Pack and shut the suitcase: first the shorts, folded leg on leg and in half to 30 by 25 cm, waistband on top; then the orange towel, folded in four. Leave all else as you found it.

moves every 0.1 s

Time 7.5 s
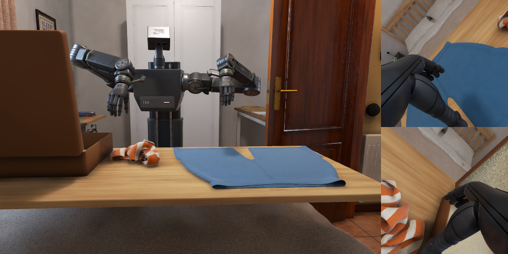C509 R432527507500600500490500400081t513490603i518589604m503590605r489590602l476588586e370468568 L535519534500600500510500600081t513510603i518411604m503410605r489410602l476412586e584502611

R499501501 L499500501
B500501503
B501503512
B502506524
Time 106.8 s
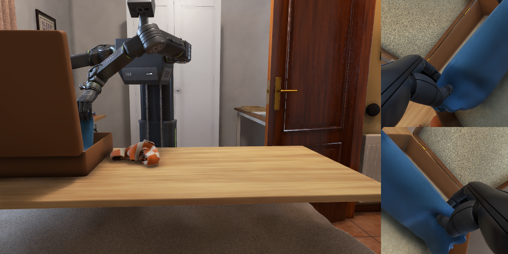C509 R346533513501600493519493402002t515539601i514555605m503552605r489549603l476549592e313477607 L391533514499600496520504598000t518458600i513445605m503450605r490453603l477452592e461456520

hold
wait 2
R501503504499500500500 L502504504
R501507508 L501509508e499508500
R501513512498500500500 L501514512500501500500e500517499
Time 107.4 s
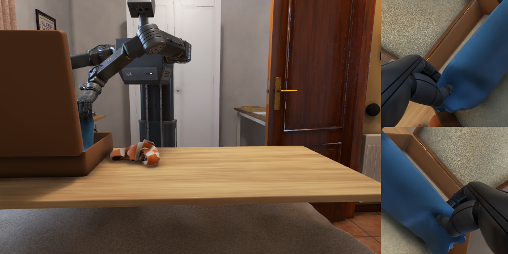C509 R345534514501600492520492402002t515539601i514555605m503552605r489549603l476549592e313477608 L391534515499600496520504598000t518458600i513445605m503450605r490453603l477452592e461457520

R500516513e499501508 L501517514e500521500
R500520514498500500500e499499509 L501520514e501524499
R501522514498500500500 L501522514500501500500e501526501
R501523513497500499500 L501524512499501500500e500524502
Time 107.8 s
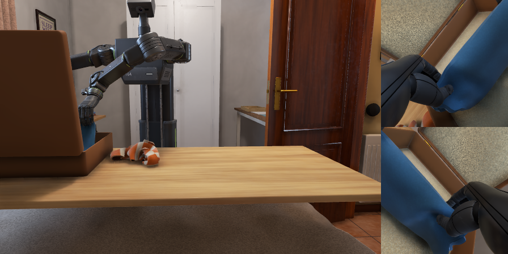C509 R345540518502600490520490402002t515539601i514555605m503552605r489549603l476549592e313477611 L391540519499600496522504598000t518458600i513445605m503450605r490453603l477452592e461466520

R501524512496500499500 L501525512498501501500
R500524510495500499500 L501524510497501501500
R501523509496500499500 L502523509496501501500
R501521507496501499500 L502521507
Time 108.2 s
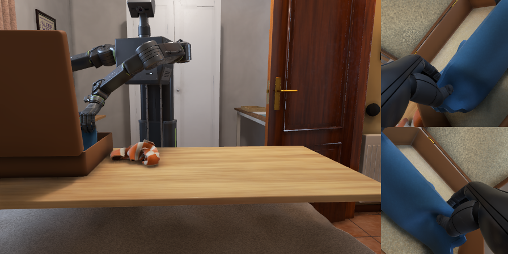C509 R345547521503599486520486403002t515539601i514555605m503552605r489549603l476549592e313480613 L391547522499600494523506597000t518458600i513445605m503450605r490453603l477452592e459473522

R501517505 L502518505497501501500
R501512504498501500500 L501512503
hold
R502502501499500500500
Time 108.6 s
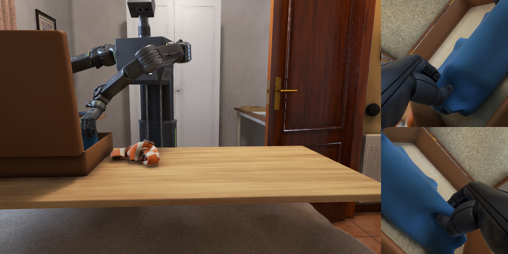C509 R345552522503599483519483403002t515539601i514555605m503552605r489549603l476549592e314482614 L390552524498600491524509597000t518458600i513445605m503450605r490453603l477452592e458476523

L502501501
hold
R501501501
Lt500477485i504523491m501509496
Lt500479486i504522492
Lt499481489i504521493m501508497
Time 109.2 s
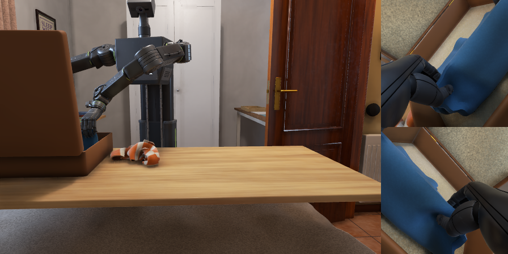C509 R345552522503598483520482404002t515539601i514555605m503552605r489549603l476549592e314482614 L391552524498600491524509597000t519458600i514445605m503450605r490453603l477452592e458476523

Lt496493497i502515496m501505499r500499500l500498500
Lt492509503i499505499m500498500r500494500l500494500
Lt492515503i500502499m500496500
Lt492515503i501502499r500495500l500495500
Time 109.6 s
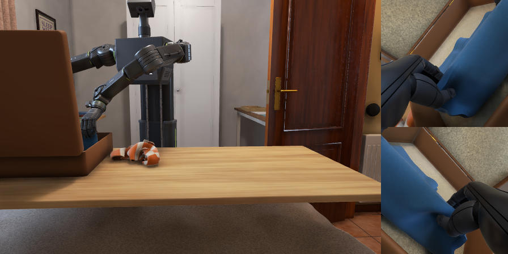C509 R345552522503598483520482404002t515539601i514555605m503552605r489549603l476549592e314482614 L391552524498600491524509597007t516467603i517447606m503448605r490449603l477448592e458476523

Lt494511501m500498500
Lt496511501i501497500m500496500r500496500l500495500
L501500500t500504500m500497500
Lt502500500i500497500
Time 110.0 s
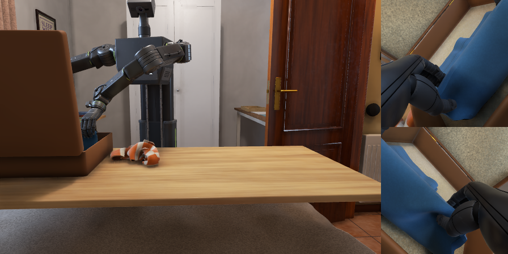C509 R345552522503598483519482403002t515539601i514555605m503552605r489549603l476549592e314482614 L391552524498600491524509597023t510480605i518445605m503444605r490445603l477443592e458476523

Lt502497500
L501500500t501501500i500496500m500496500r500496500l500496500
L501500499
Lt500505500i500495500m500495500r500495500l500495500
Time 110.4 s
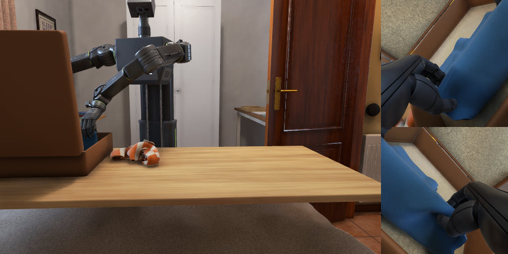C509 R345552522503598483519482403002t515539601i514555605m503552605r489549603l476549592e314482614 L391552523498600491524509597026t512480605i518441605m503441605r490441603l477439592e458476523

L501499499t500505500i500495500m500495500r500495500l500495500
L501498499
L501496499501500500500t500505500i500495500m500495500r500495500l500495500
L501492498502500500500
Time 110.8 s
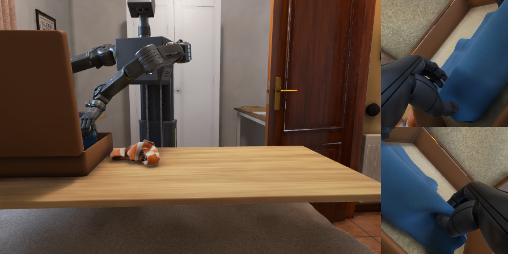C509 R345552522503598483519482403002t515539601i514555605m503552605r489549603l476549592e314482614 L391551523498600491524509597037t512485605i518436605m503436605r490436603l477434592e459475522

L501485498504500499500t500504500i500496500m500496500r500496500l500496500
L501479497504500499500t500504500i500497500m500497500r500496500l500497500
L500475496504500499500i500497500m500497500
L500478494505500499500t501504500i500497500m500497500r500497500l500498500e505477495
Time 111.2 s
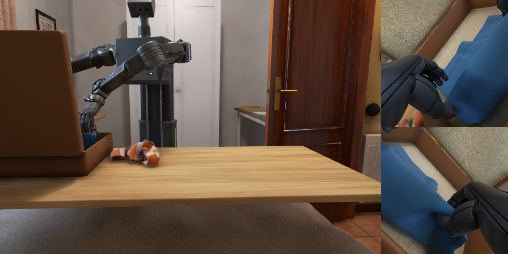C509 R345552522503598483519482404002t515539601i514555605m503552605r489549603l476549592e314482614 L391545522499600496524504597046t512490605i518431605m503431605r490431603l477429592e461472521

L499484493506500499500e501477497
L496491488507500499500e500479498
L489498482508501498500e498492500
L483503474509501498500e497510502
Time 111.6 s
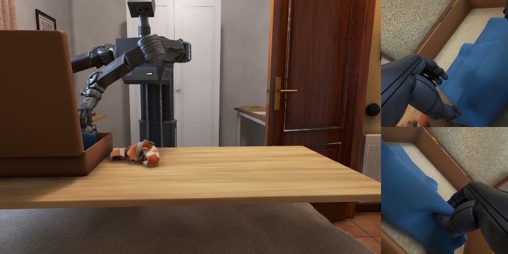C509 R345552522503598483519482404002t515539601i514555605m503552605r489549603l476549592e314482614 L389541518501600503524496597050t513492605i518429605m503429605r490429603l477428592e461466520

L478506468509502498500e497524504
L477508465509502498500e494529507
L479511466509502498500e488530511
L484513471508501498500e486525512
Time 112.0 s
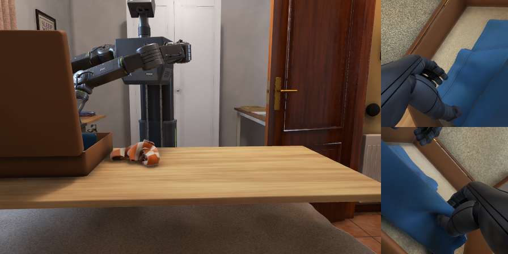C509 R345552522503598483519483403002t515539601i514555605m503552605r489549603l476549592e314482614 L381543507504599515526484595050t513492605i518429605m503429605r490429603l477428592e459475522

L490516477505501499500e488524512
L496521482e491524511
L498526486e492523512
L500529488e491521512
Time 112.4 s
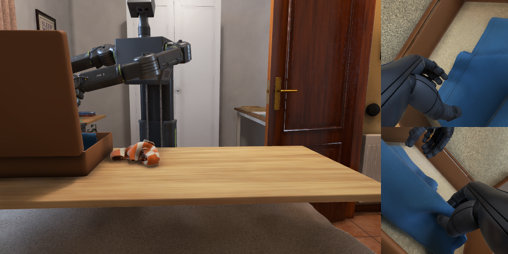C509 R345552522503598483519482403002t515539601i514555605m503552605r489549603l476549592e314482614 L378549500506598520527479594050t513492605i518429605m503429605r490429603l477428592e455483527

L500529491e491521513
L500527494e492519513
L501524497
L501520499
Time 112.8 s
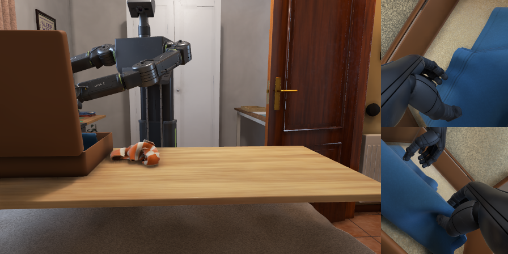C509 R345552522503598483519482403002t515539601i514555605m503552605r489549603l476549592e314482614 L377558497506598520527479594050t513492605i518429605m503429605r490429603l477428592e452490531

L502516500
L501513501
L501511501500500500500
L501510501
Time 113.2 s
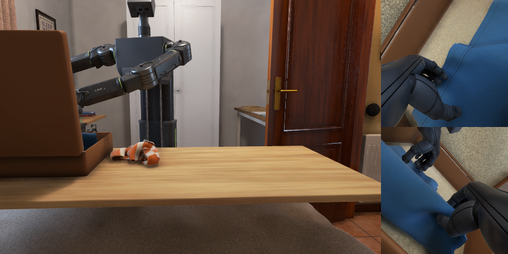C509 R345552522503598483519482403002t515539601i514555605m503552605r489549603l476549592e314482614 L378563497506598520526479594050t513492605i518429605m503429605r490429603l477428592e451493533

L501508501
L501506501
hold
hold
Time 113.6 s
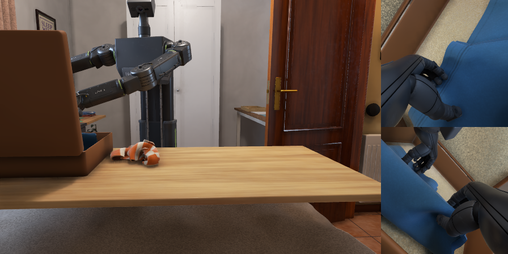C509 R345552522503598483519482403002t515539601i514555605m503552605r489549603l476549592e314482614 L378565497506598520527479594050t513492605i518429605m503429605r490429603l477428592e450494534

hold
L501501504
L500501507
L499501509e502504501
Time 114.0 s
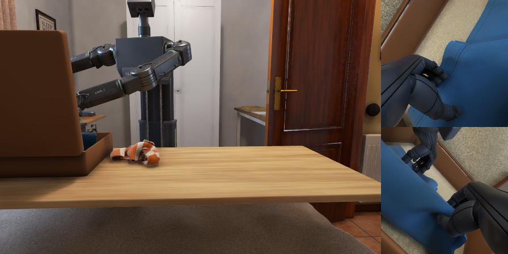C509 R345552522503598483519482403002t515539601i514555605m503552605r489549603l476549592e314482614 L377565499506598520527480594051t513492605i518429605m503429605r490429603l477428592e450494534

L499501509
L500502507
L500502506
L501505504i499501500
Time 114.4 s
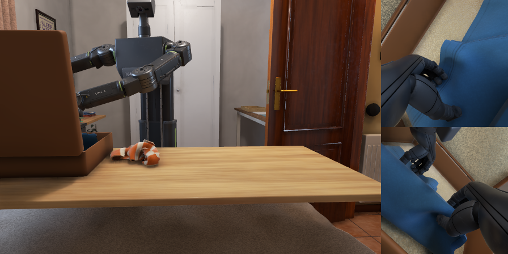C509 R345552522503598483519482403002t515539601i514555605m503552605r489549603l476549592e314482614 L377565501506598520526480594051t513492605i518429605m503429605r490429603l477428592e451495535

L501507503m501500500
L501507502
hold
hold
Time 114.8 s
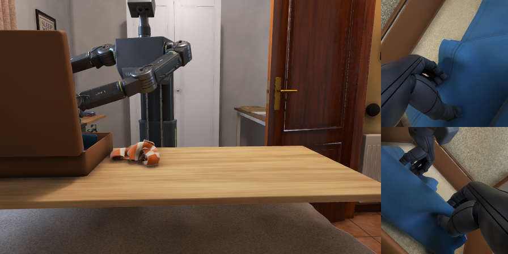C509 R345552522503598483519482404002t515539601i514555605m503552605r489549603l476549592e314482614 L377566501506598519526481594051t513492605i517429605m503429605r490429603l477428592e450496535

Lr500500499
Li500501501m500500501
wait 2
R501502500499500500500 L502504501i501501500
R501503500498501500500 L502504499
R501504500 L502503498501500500500
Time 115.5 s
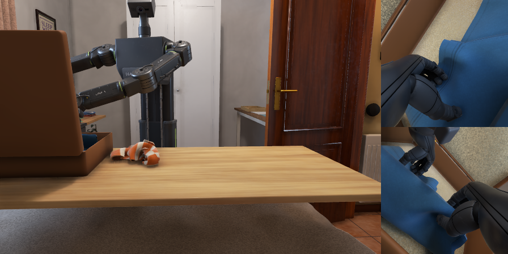C509 R345553522503598482519482404002t515539601i514555605m503552605r489549603l476549592e314482614 L377566501505598519526481594050t513492605i518430606m503430605r490429602l477428592e450496535

R501504500497501499500 L502503497
R501504500497501499500 L502503495499500500500
R501505500497501499500 L502503494i500499500m500497501
R502506500497502500500 L502503492498500501500i500498500
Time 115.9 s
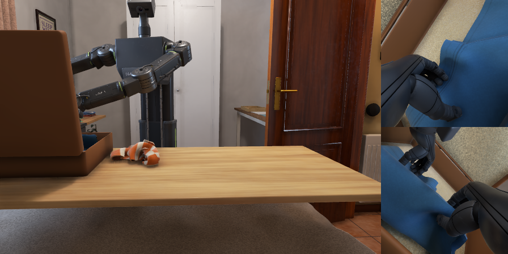C509 R345554522504598479518479404002t515539601i514555605m503552605r489549603l476549592e314484615 L377566499505598518527481595048t513492605i518432605m504432605r490429602l477428592e450496535

R502506499496502500500 L502503491498500501500i500497500m500496501
R502507499496502500500 L502503490497500501500i500496500m500495501
R501506498496501499500 L502503489497500501500
R501507497496501499500 L503503489497500501500i500496500m500495500
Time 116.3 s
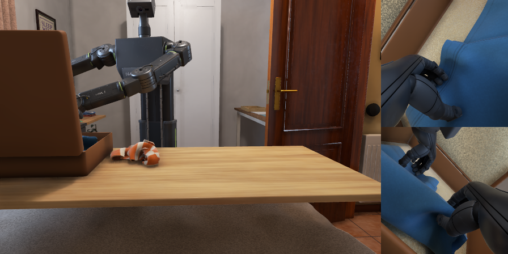C509 R345556521504597475516474405002t515539600i514555605m503552605r489549603l476549592e316487616 L377566496504599514527485595049t513492605i518431605m504431606r490429602l477428592e450496536

R501506496495502499500 L503503488497500501500i499496500m500495500
R501507496495502500500 L502503488497500501500
R501507495496503500500 L502503487497500501500
R501507494496502500500 L502503487497500501500
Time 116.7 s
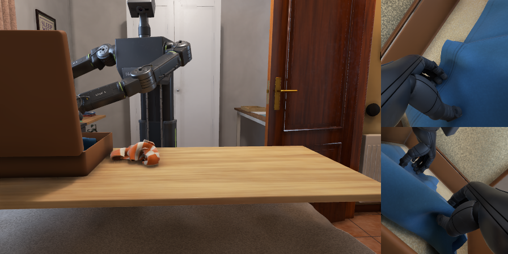C509 R345558519504595470514469406002t515539600i514555605m503552605r489549603l476549592e317491617 L377567492503599511527489596051t513492605i517429605m504429605r490429602l477428592e449496536

R502506493496502499500 L503503486497500501500
R501506493496502500500 L503504486497499500500
R502506493496502500500 L502504487497499500500i500499500
R501506493497502500500 L502504488
